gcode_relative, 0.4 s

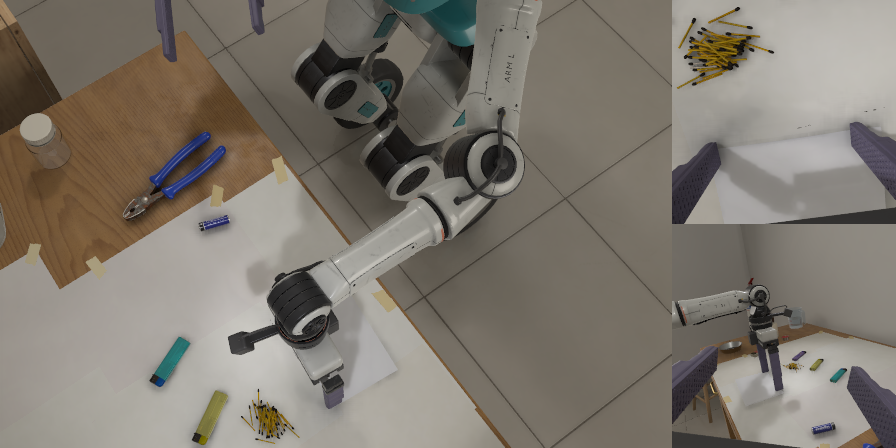R 421 46 237, 45 89 -7, 85 -45 -28, 128. L 554 464 13, 0 0 -100, -9 -100 0, 128. Camera 694 789 1280, -22 -35 -91, -82 58 -3

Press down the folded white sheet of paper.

T2 G91 G1 X-1.0 Y0.3 Z13.0 A-0.1 B-0.1 C0.1 S128.0
